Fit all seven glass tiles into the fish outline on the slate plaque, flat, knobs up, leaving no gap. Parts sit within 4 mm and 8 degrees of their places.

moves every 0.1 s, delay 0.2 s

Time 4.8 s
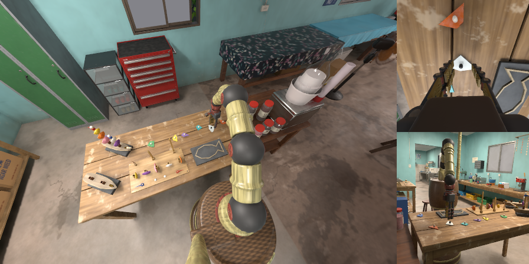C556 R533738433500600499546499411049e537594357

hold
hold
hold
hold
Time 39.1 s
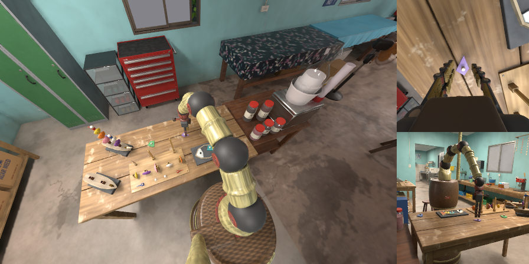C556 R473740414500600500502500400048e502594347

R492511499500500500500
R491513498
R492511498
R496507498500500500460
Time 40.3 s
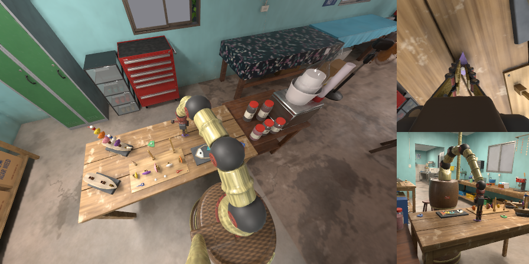C556 R469746414501600499502499400012e500600348

R521473483499473500500
R527479478499464499500
R533487475500457499500
R535492472500453500500
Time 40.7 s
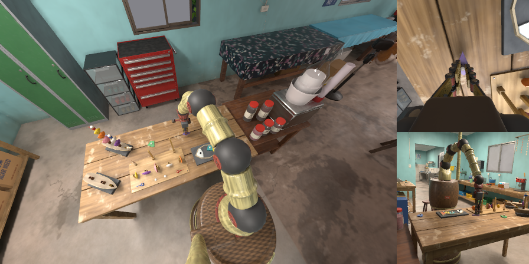C556 R474735410500600500526501403011e504588344

R536495471499451500500
R537497471499451499500
R537499471500450499500
R536499471500450499500
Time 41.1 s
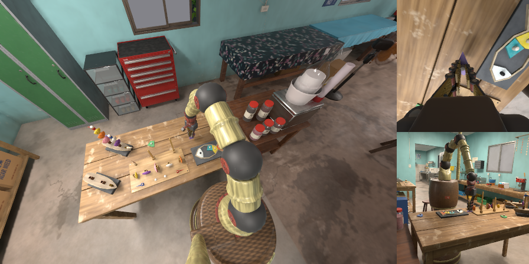C556 R488732399499600501581501441011e511578339

R536498471500451499500
R536498470500451499500
R537499470500450500500
R536499471499451499500
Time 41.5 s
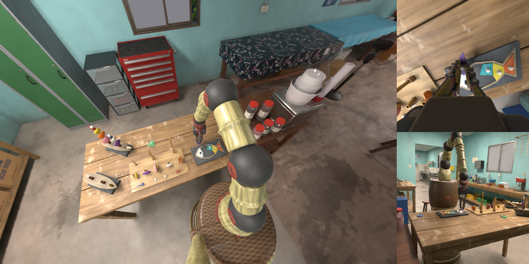C556 R503732386500600500599500511011e519572335

R533499474499455499500
R529500477500459499500
R523508481500468500500
R517516486500477500500
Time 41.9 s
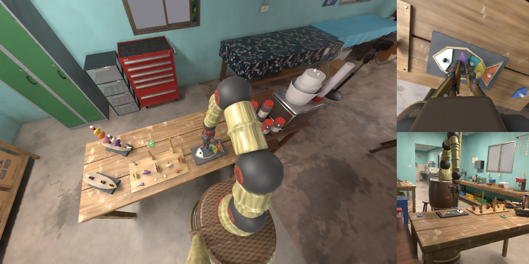C556 R518732374500600500568500573011e527567331

R509518493500488499500
R503515498500496499500
R500508499
R500501499
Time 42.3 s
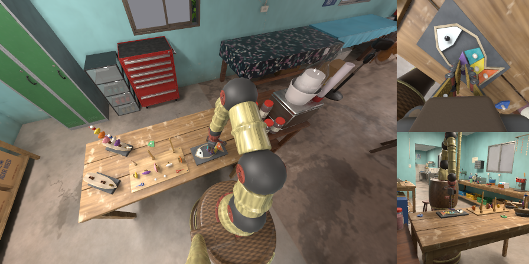C556 R525738369500600500538500593011e530570333

hold
hold
R501500500500501500500
R501502501500502500500
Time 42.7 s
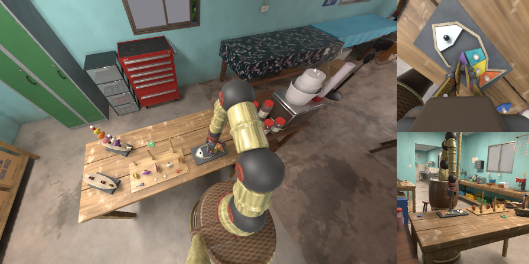C556 R525740368500600500537500593011e530572334

R501504501
R502504500
R503504499
R504503499500500500510
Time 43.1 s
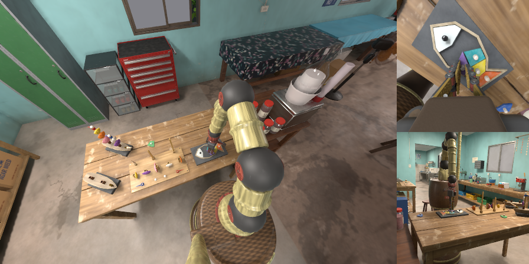C556 R525742369500600500539500592011e530573335

R503502499
R502501500
hold
hold
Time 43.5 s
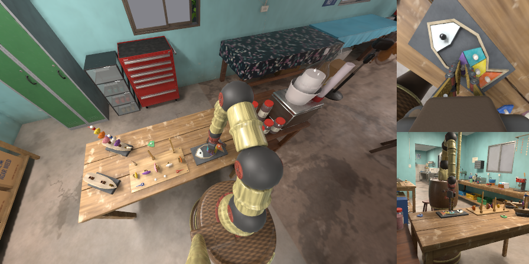C556 R526744369500600500539500592011e530575336

hold
hold
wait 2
R500488499
R502477499501501501500
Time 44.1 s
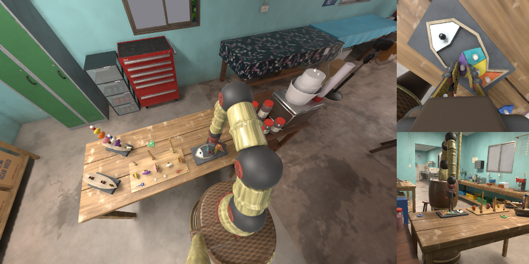C556 R526744369501600500539500592022e530575337

R510471502501504501500
R521473505500508500527
R533483511499512500500
R543494514499516500500
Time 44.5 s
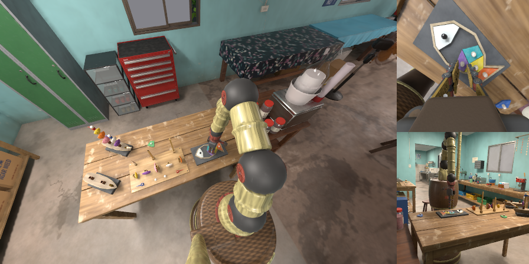C556 R528736369500600501541500591022e533569332

R551499517500520500500
R555499519500522499500
R557499518500522499500
R557500517500522499500
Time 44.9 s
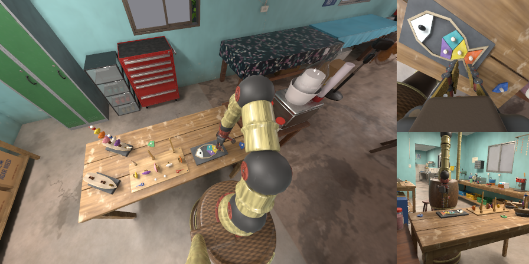C556 R545732375499600500561500579026e544567333

R557501518500522499500
R556504518501522499500
R552511516501521499500
R546515514500519499500
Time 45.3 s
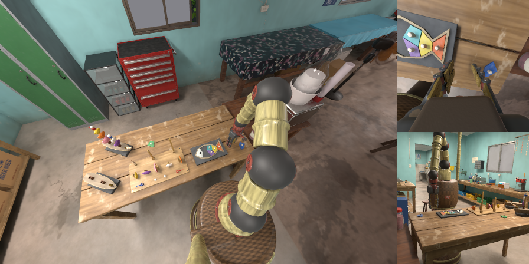C556 R569733383499600499584501555049e558571335

R535514511500514499500
R524510508501510499500
R512504504
R503499500500502499500
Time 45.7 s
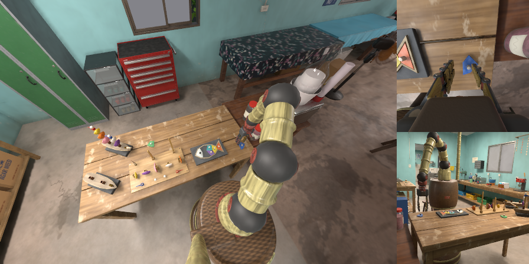C556 R588739390499600499595501530048e570580339

R499498499
Re501498509
Re501498508
hold
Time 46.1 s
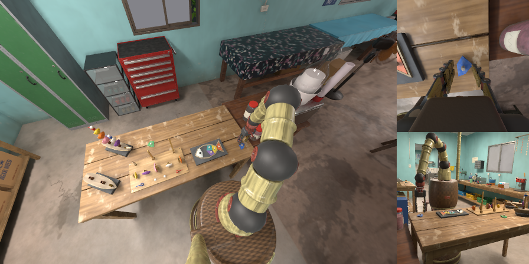C556 R592740391499600499597501525048e572581340

hold
hold
hold
R498498499
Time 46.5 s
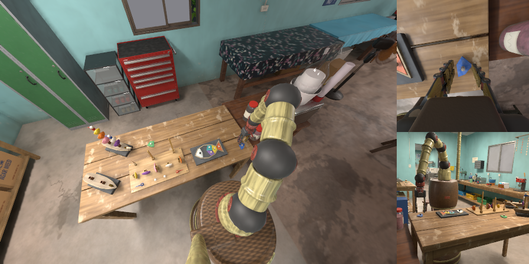C556 R592741391500600499597500526048e572581341

R497498499
hold
hold
hold
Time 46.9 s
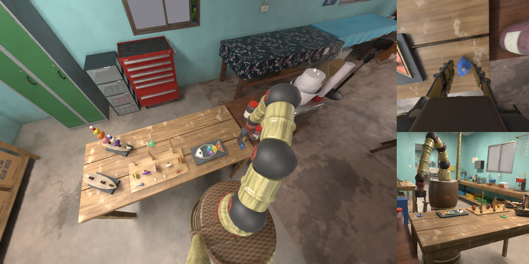C556 R591740391500600499597501526048e572581341

R502504494501500500482
R503511489
R503514488
R503512491
R501508495
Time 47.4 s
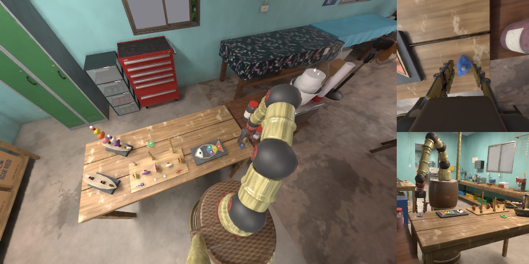C556 R592743389500600500597500526048e573582341

R500503497500500499460
R499500499500500499460
hold
hold
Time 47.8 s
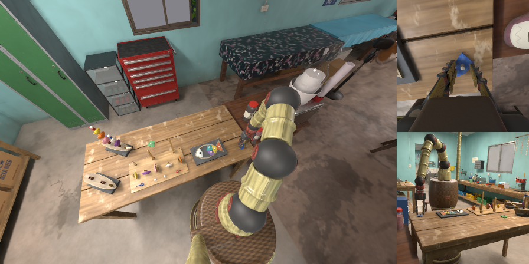C556 R593747387500600500597500526033e574585342

R500498499
hold
hold
R499489499
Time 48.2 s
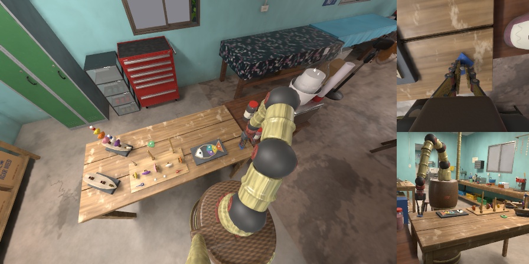C556 R593748387500600500597500526012e574585342

R498480498500499500500
R491472498500492500500
R481470497500484500500
R470474496500474500500
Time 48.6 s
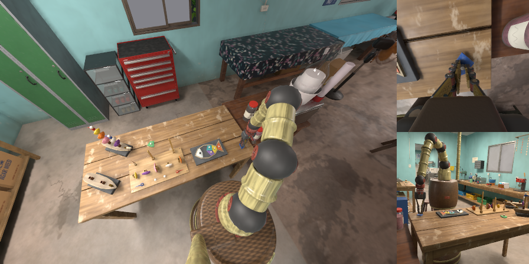C556 R592744386500600500597500526011e573582340

R461480495499465500500
R454487494499459500500
R451491494500455501500
R449495494500454501500
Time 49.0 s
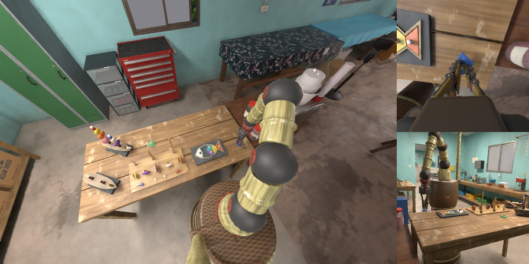C556 R581734386501600500580499559011e565572337

R449497494500453501500
R448499492500453501500
R448499493500453501500
R449498494500454500500
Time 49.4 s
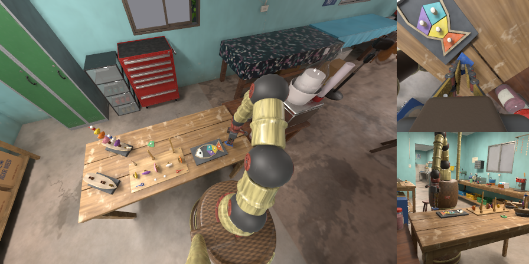C556 R560732383501600500524500597011e552569336

R449499493500454501500
R449499493500453501500
R450498494500454501500
R453498494500457501500
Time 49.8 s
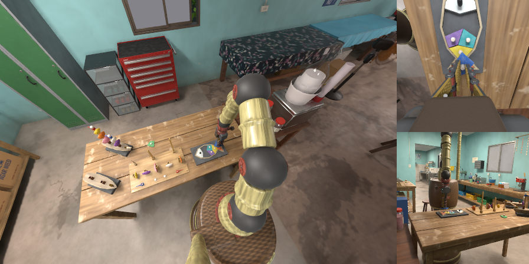C556 R538732381501600500456501590011e539568335

R459500495500462501500
R468508496500470501500
R478517497500479501500
R490519498500489501500
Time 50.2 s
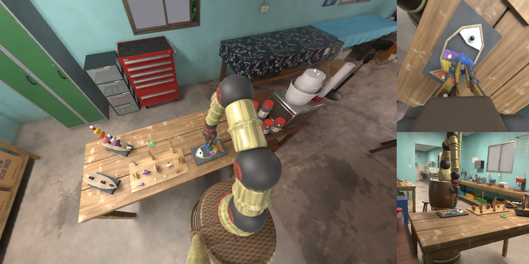C556 R518732379501600500411501545011e526568334

R498515500
R501507499500500501500
hold
R501498499
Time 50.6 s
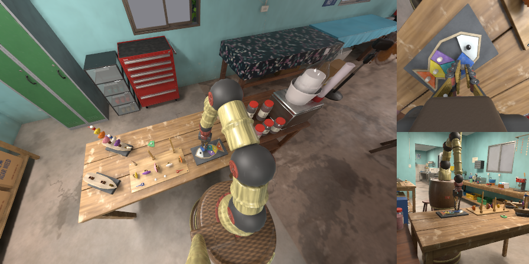C556 R511739378500600500403500526011e522574337

hold
hold
hold
R502499500
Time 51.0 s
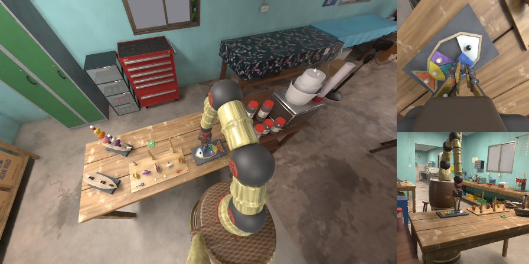C556 R511740378500600500404500526011e522574337

R503499500
R503499500
hold
hold
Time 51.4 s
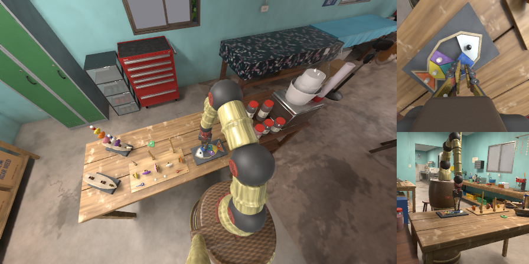C556 R512740378500600500404500526011e522575337

R501501499
R501504499
R501506499
R500505500500500500510
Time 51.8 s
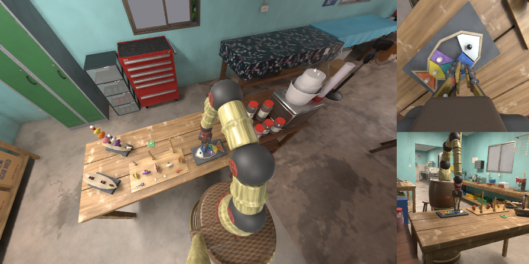C556 R512741378500600500404500526011e522575338

R500503500
R501501500
hold
hold
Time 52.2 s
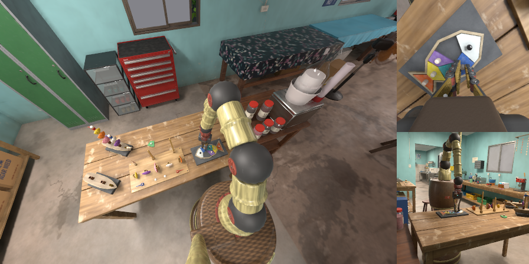C556 R512744378500600500404500526011e521577339

hold
hold
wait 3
R501488499
R499477500500501500500
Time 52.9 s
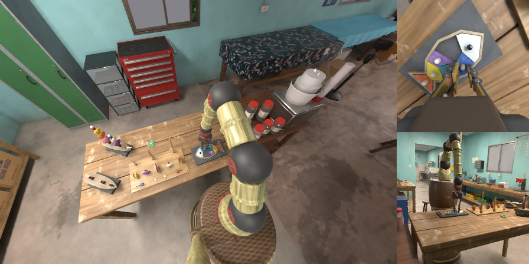C556 R512744379500600500404500526021e521578339

R490471505501504500500
R480474509500507500527
R467484516500511500500
R456494521499514500500
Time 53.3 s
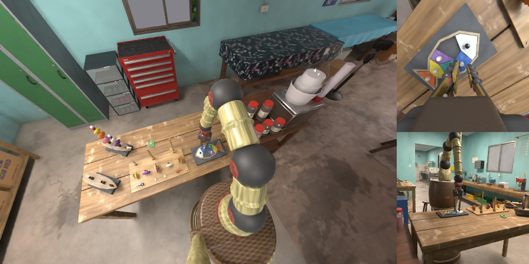C556 R510736379500600500404500529021e521572336

R446499525500517501500
R441499525500518501500
R439498522500519501500
R437497519501519501500
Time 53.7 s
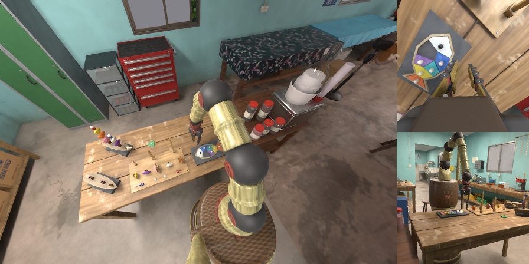C556 R492733388501600500412501548030e511574336

R436497515501520501500
R435498511500520501500
R434498506500519501500
R434499501501519501500
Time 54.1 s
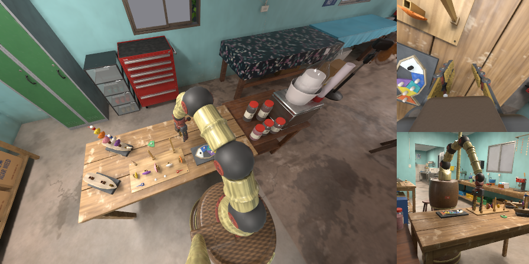C556 R464732397501600500429501571048e497582337

R434499496501519501500
R435499492500519501500
R436500489500519502500
R437503486501519502500
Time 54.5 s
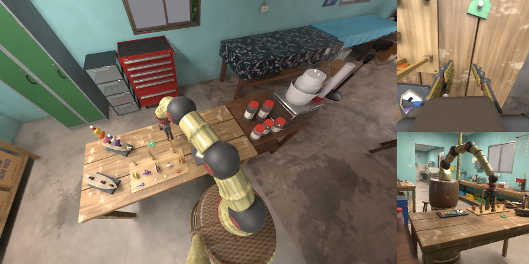C556 R436733398501600500453501588048e483592335

R442509484501518501500
R449515484500516501500
R461514487500513501500
R473509491500509501500
